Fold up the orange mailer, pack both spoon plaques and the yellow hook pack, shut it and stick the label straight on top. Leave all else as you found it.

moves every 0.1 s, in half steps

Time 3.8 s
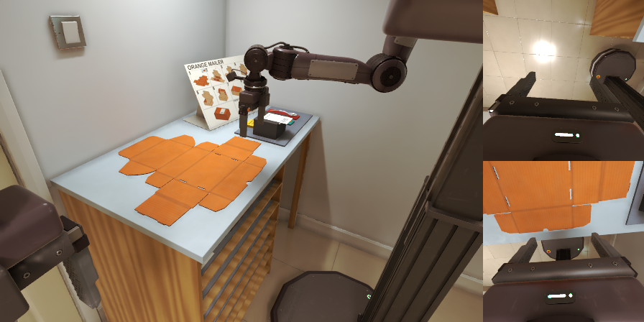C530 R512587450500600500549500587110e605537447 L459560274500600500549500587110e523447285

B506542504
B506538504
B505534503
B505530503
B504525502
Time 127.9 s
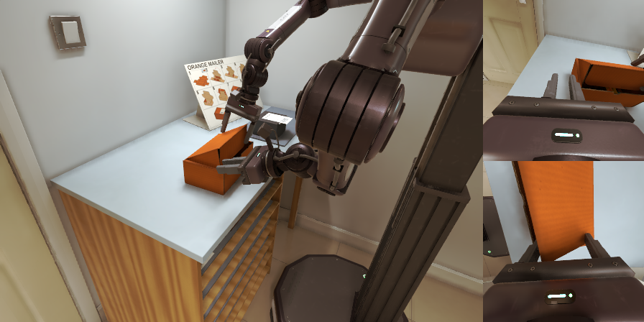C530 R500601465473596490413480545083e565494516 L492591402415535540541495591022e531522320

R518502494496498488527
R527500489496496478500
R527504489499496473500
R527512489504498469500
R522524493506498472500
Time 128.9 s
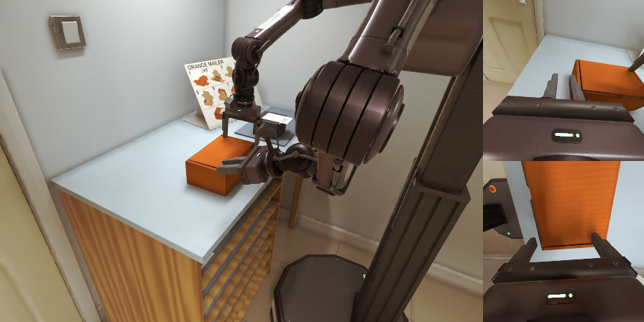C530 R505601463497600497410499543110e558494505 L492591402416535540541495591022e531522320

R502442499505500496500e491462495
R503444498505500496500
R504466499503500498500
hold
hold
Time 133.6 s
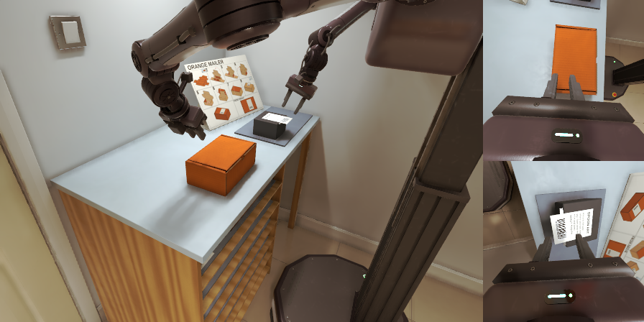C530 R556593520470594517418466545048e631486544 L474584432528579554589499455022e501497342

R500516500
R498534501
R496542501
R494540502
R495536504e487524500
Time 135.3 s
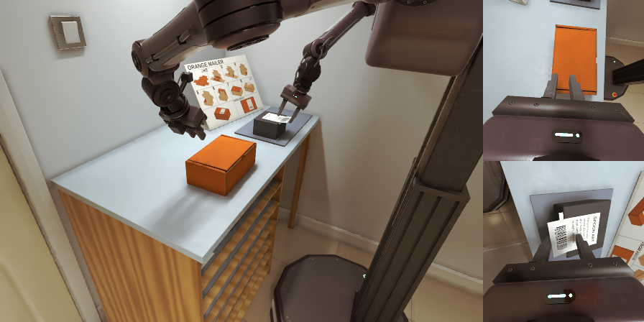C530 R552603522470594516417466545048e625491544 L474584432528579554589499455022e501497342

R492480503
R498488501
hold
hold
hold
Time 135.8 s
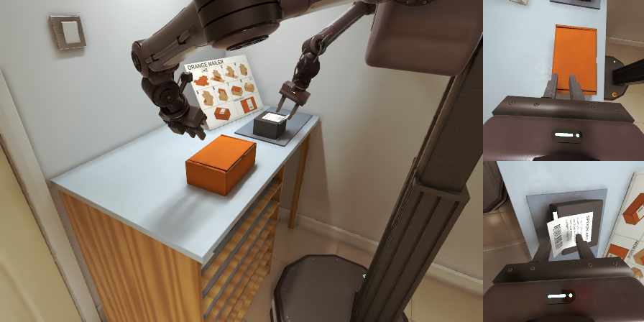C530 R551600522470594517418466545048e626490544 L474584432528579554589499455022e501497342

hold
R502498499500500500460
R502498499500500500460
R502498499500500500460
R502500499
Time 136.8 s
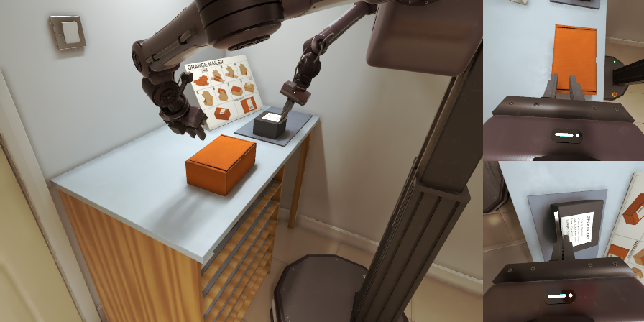C530 R551600522470594516418466545000e626490544 L474585432528579554589499455022e501497343

R500498500
hold
hold
hold
hold
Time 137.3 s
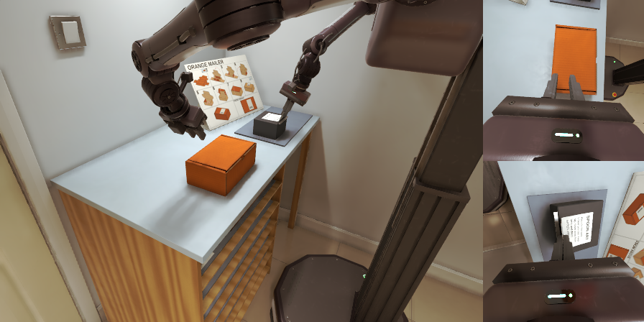C530 R551600522470594516418466545000e626490544 L474584432528579554589499455022e501497342

R498482501
R494462502
R491450505
R489444506
R486434508
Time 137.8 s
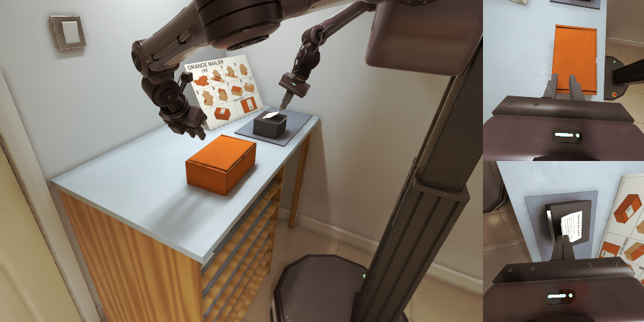C530 R549590523469594516418465545000e629487544 L474584432528579554589499455022e501497342

R481428505e495474504
R468434482
R456446456
R440470430502498499500
R430490413
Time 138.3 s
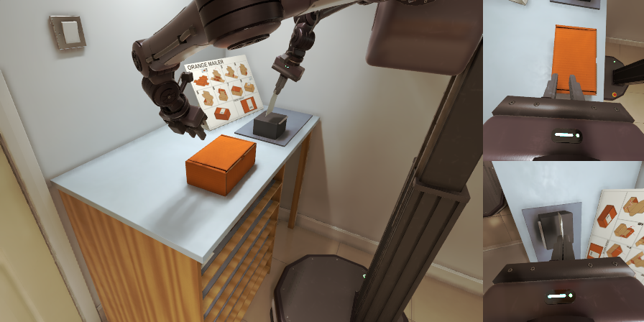C530 R538575516469594516418465545000e617483544 L474584432528579554589499455022e501497342

R426498405e362504473
R428498404500498500500e369502462
R430498407e379506449
R432498406e388512440
R429498406e396512434
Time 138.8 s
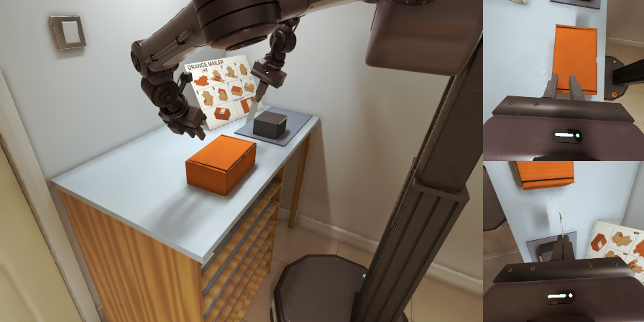C530 R517575490470594516417466544000e583485533 L474584432528579554589499455022e501497342

R429500406500498500500e404512425
R430502407e413514418
R429502408498498501500e425510417
R431500412
R437498415501498502500
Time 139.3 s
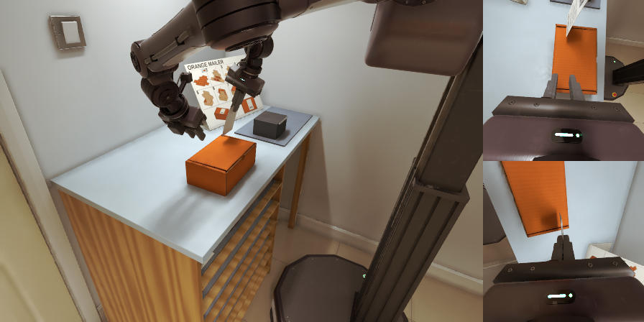C530 R497576464470594515416466543000e560487510 L474585432528579554589499455022e501497342

R449498431501498502500
R465500451
R484500477
hold
hold
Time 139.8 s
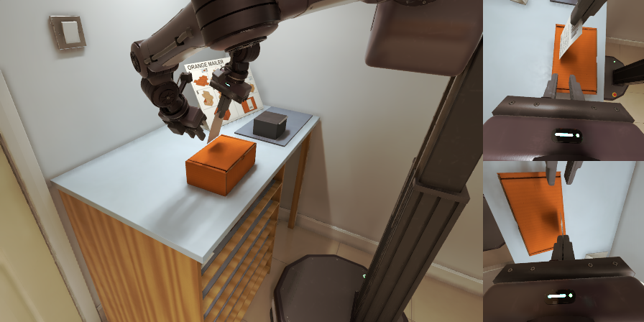C530 R488576453469594516416466542000e553489498 L474585432528579554589499455022e501497342

hold
hold
R502498499
R504508499
R512528499
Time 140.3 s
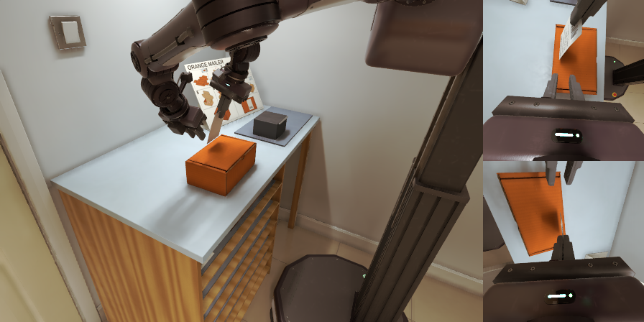C530 R488577453469594515416465542000e553489498 L474584432528579554589499455022e501497342

R522540496
R534540489
R536534485 L509504515
R532532485 L519514541
R524526492 L528522562
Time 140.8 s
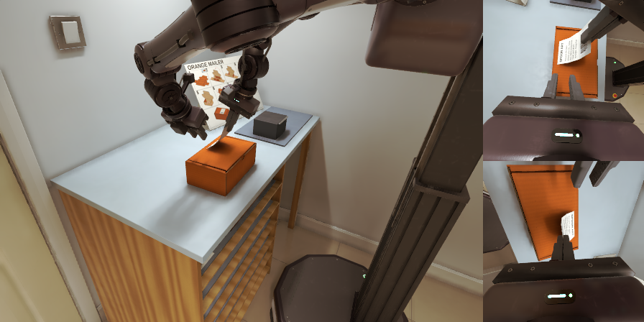C530 R495587450469594516416465542000e554495497 L475586436528579555589499455022e500499345

R516522495 L534530573
R513522497e499508493 L533534568
R514528495e499510493 L533538555
R514530495e501516492 L528538539
R514532495e502518493 L524536527
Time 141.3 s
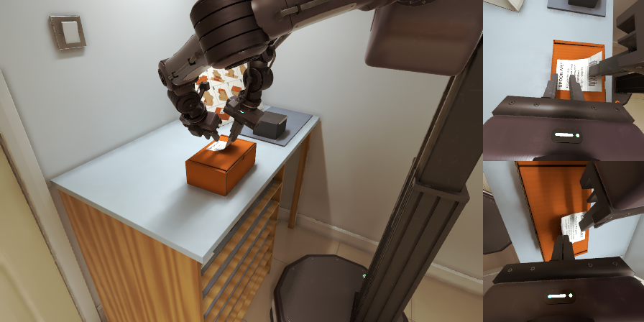C530 R499595448469594515416466542000e555499496 L483596452529579554589499455022e499506356

R509522498 L515524519
R504510499
hold
hold
hold
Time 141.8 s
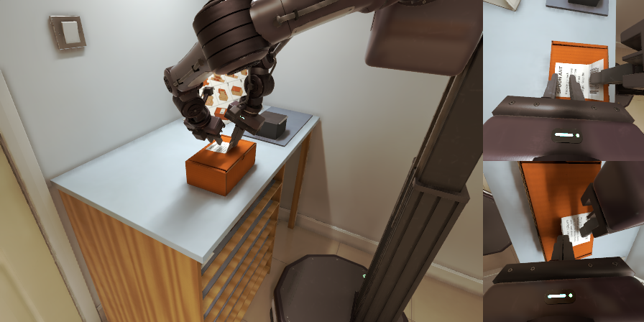C530 R499598448469594516416465542000e555501495 L485599454528579554589499455022e500508359

hold
hold
R506498501
hold
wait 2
L504504502
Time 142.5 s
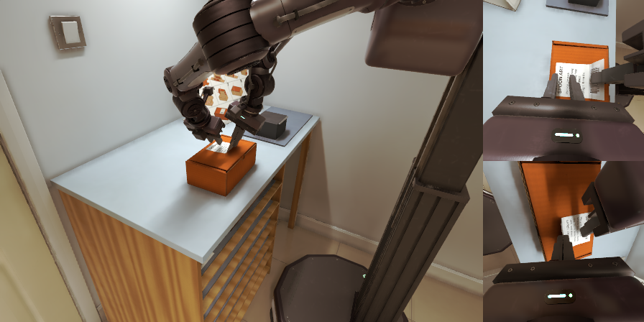C530 R499598448469594515416465542000e555501495 L485599454528579554589499455022e500508359

L505512504
L505516504
L505514504
L504508502
hold
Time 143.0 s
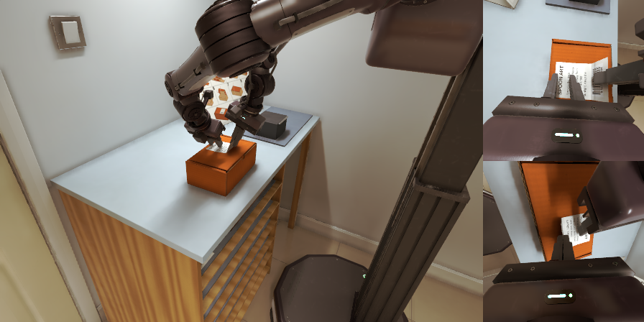C530 R499598448469594516416465542000e555501495 L485602455529579555589499455023e500509360

R503498500
hold
R503498500500500500540
hold
hold
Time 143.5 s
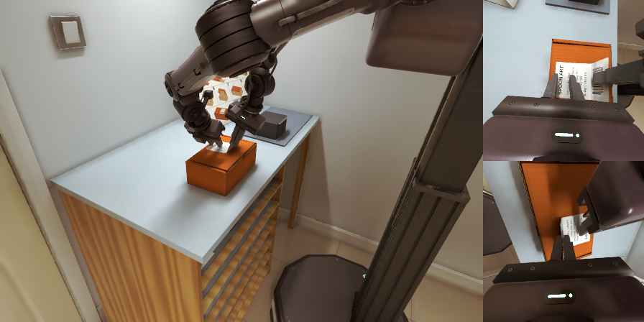C530 R500598448469594516416465542010e555501495 L485602455529579555589499455023e500510360

hold
hold
hold
hold
hold
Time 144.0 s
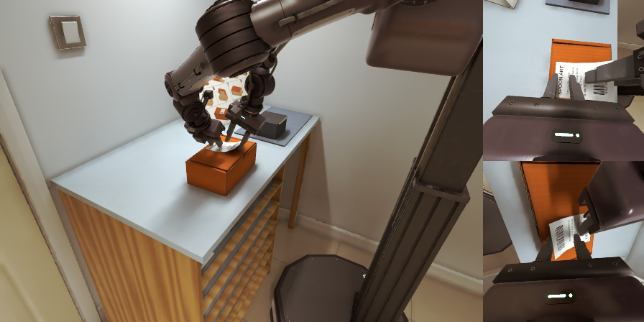C530 R500598448469594516416465542040e555501495 L485602455529579555589499455023e500510361

hold
hold
R501498504
hold
R501500502
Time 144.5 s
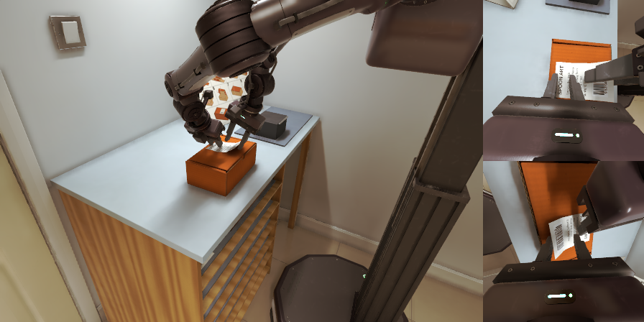C530 R499598448469594516416465542040e555501496 L485602455529579555589499455023e500510361

hold
hold
R519484495
R539466492
R557448501
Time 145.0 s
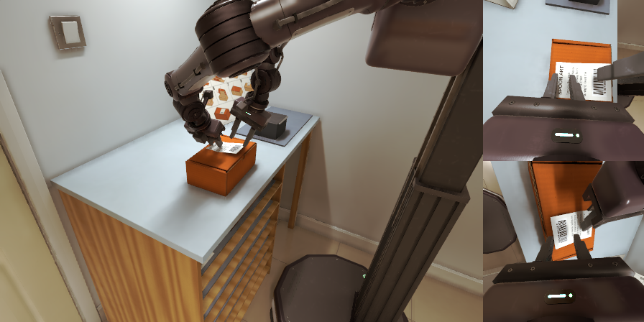C530 R505593447469594516416465542040e555500497 L485602455529579555589499455023e500510361

R568438518e512468544 L506504501
R568444551e518442562 L506490501
R563456581e535442577 L510474497
R561462592e553458588 L530472487
R558466587e562468586 L554486475
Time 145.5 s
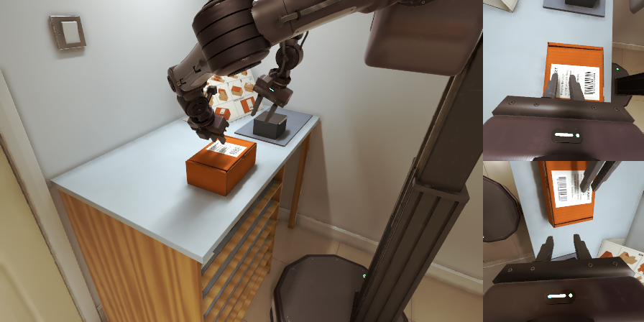C530 R522580464468594515416465542040e564488516 L490598453528579554589499455022e500508356

R546474568e554474567 L562500472
R532480548 L552508475
R516490528 L529520485
L511528494
L503518500
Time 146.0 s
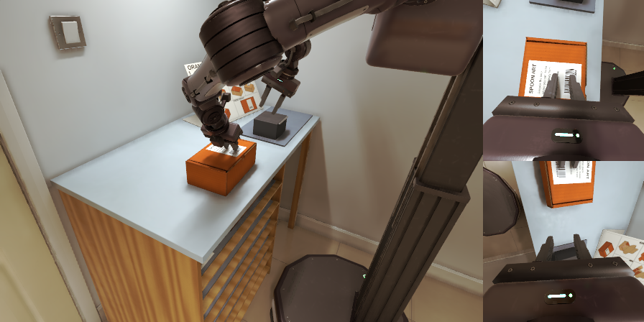C530 R527577473469594515416465542040e573483526 L498602449528579555589499455023e503510349

hold
hold
R503498500500500500540 L498490491498500501540
L494470482498500501540
L485454468500500500540
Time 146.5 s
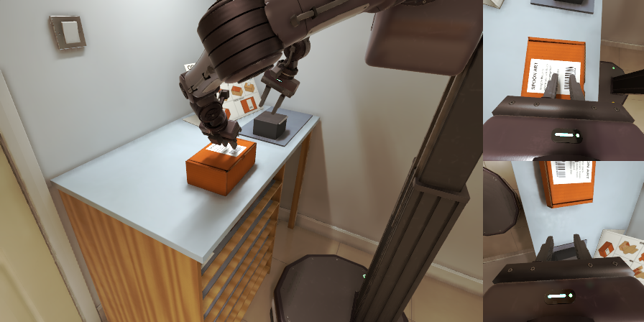C530 R527577473469594515416465542044e573483526 L497598446529579554589499455022e503508347

L482450448500500500540
L474452427500500500540e508458448
L468454413500500500540
R503500500 L464456411500500500537
L466460417
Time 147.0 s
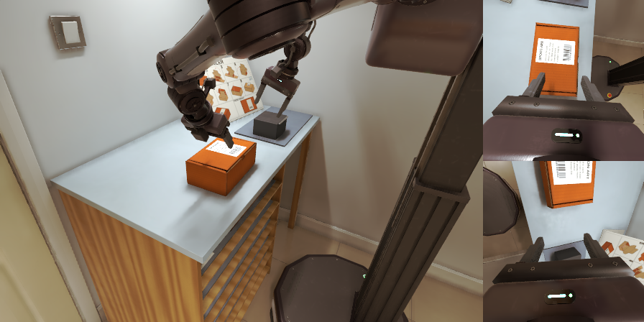C530 R527577473469594516416465542080e573483526 L488585425528579555589499455080e507498332

L474468434
L483478452
L493488475
hold
hold
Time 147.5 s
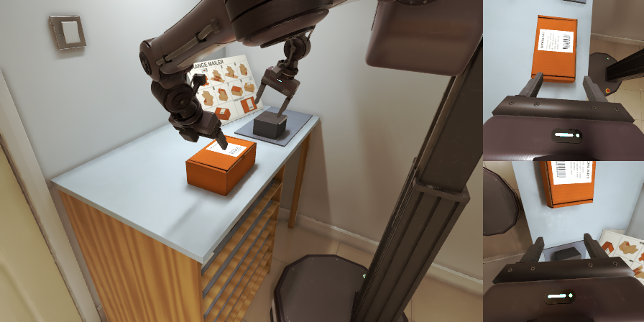C530 R527577473469594516416465542080e573483526 L484581416528579554589499455081e510494326

hold
hold
hold
hold
hold
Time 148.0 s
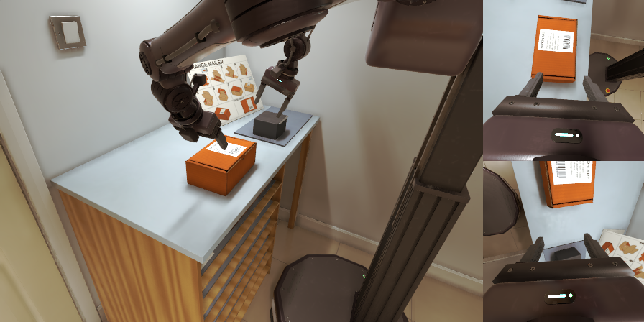C530 R527577473469594516416465542080e573483526 L484581416528579554589499455081e510494326

hold
hold
hold
hold
hold
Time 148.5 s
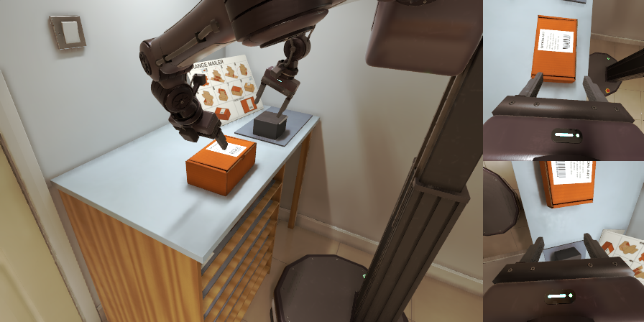C530 R527577473469594516416465542080e573483526 L484581416528579554589499455081e510494326

done
